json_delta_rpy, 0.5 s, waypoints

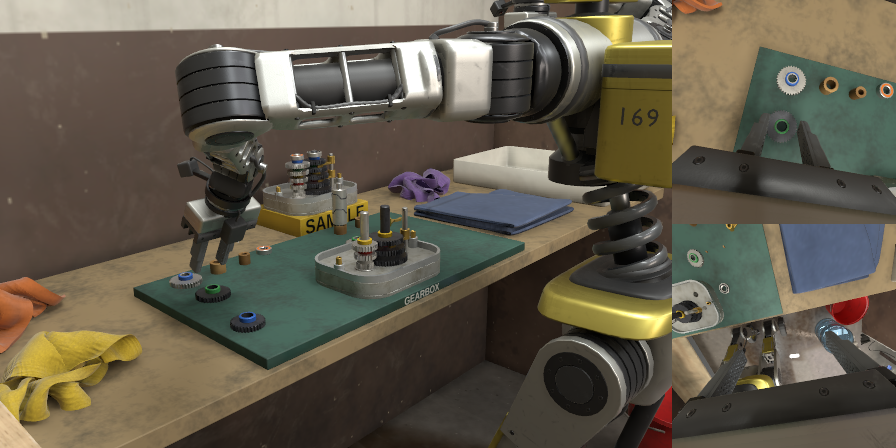R 280 -270 1139, 0 0 -100, 0 -100 0, 110. L 501 326 884, 49 0 -87, 0 -100 0, 40. Base. Camera -356 856 1228, 69 -66 -28, -70 -72 -3

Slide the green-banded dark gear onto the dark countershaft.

{"right": {"position": {"x": -0.1, "y": -0.2, "z": -0.1}}, "left": {"position": {"x": 1.3, "y": -1.5, "z": -39.7}, "rotation": {"roll": 0.1, "pitch": -0.1, "yaw": 0.1}}, "base": {"forward": 0.1, "left": 0.0, "turn_left": 0.0}}
